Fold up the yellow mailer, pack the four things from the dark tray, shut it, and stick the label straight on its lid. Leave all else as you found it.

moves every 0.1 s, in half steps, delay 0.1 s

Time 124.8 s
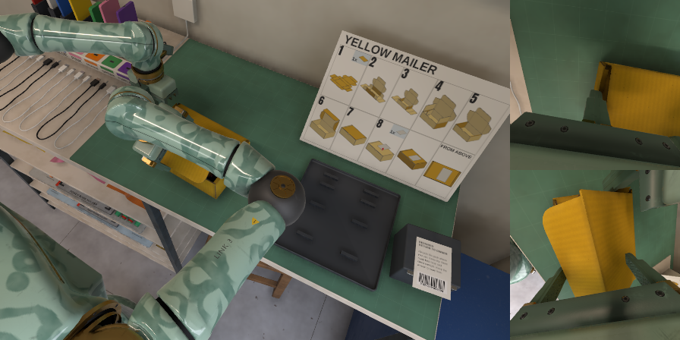C557 R465658369522591535549458577106e514617313 L450666399506600497582494443000e375609393

R519500527
R517500526
R516500524
R512500518
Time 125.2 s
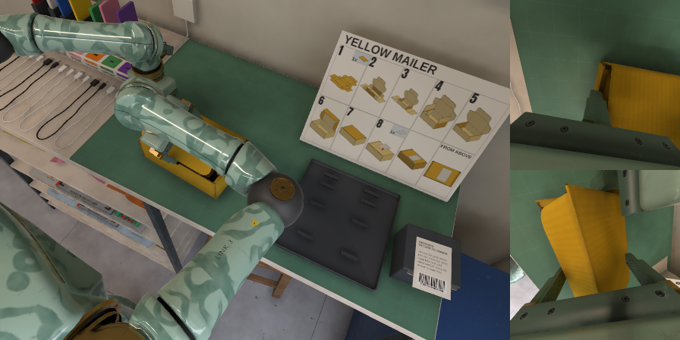C557 R468658374522591535549458577106e514619313 L450666399506600497582494443000e375609393

hold
hold
hold
R500508500494500504500
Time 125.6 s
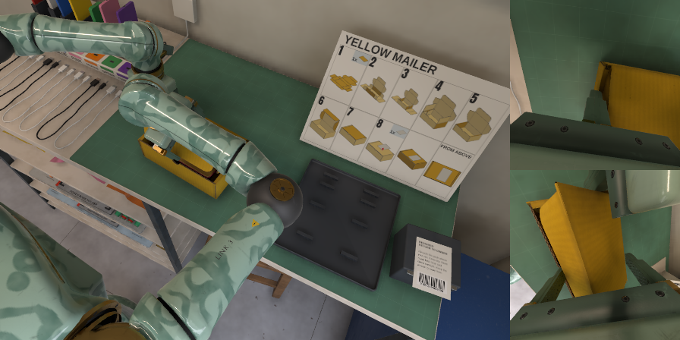C557 R469658375523591536549458576106e514619313 L450666399506600497582494443000e375609393

R499512497488500508488
R497514497486500509500
R497512497484500509480
R498512499483500510500
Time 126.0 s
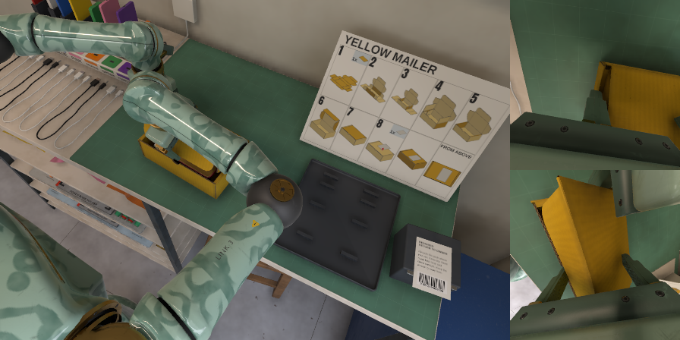C557 R468659374518594528551466579087e514619314 L450666399506600497582494443000e375609393

R497520497480500513490
R496526494477500515500
R496524494478500513500
R498512499486500509500
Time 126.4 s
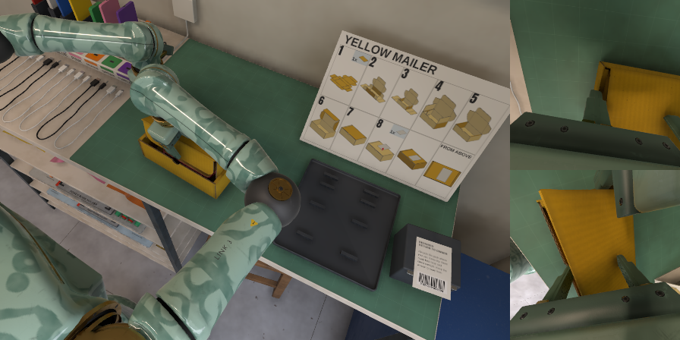C557 R467661373511598518553479582078e513619314 L450666399506600497582494443000e375609393

hold
hold
R493508491494500504500
R485508479491500505503
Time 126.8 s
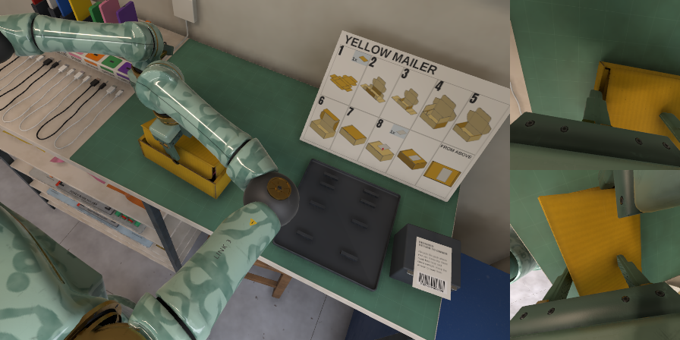C557 R467662373509599514553483583078e513619314 L450666399506600498582494443000e375609393

R481512471489500506497
R480514468489500506500e501510498
R480516470
R483518474
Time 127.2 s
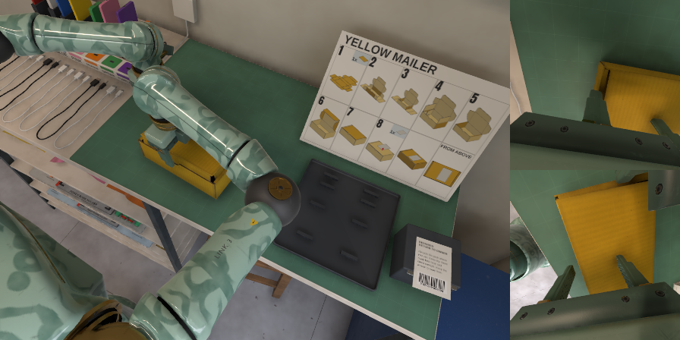C557 R463664367505599508554490584076e513620314 L450666399506600497582494443000e375609393

R487518480
R492516488
R497516497
R500516500
